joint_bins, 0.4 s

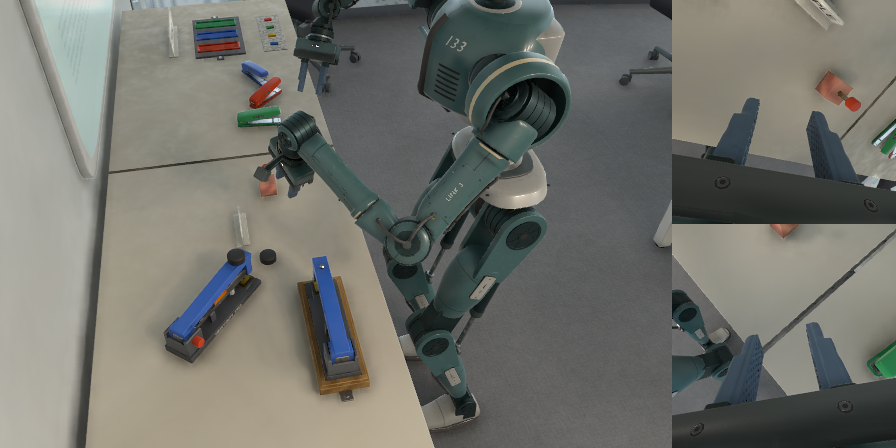R joints 64 100 -87 122 -66 41 -56, 346 -333 958, 31 53 -79, 86 -50 1, 39. L joints 41 15 -40 102 -128 100 76, 457 25 948, 9 -37 -92, 36 -85 38, 43. Torso joints 445. Base. Camera 561 1119 1860, -14 -71 -69, -98 19 0

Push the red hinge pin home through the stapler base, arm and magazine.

128 128 128 128 128 128 128 91 135 101 127 96 122 129 176 100 128 128 128 128
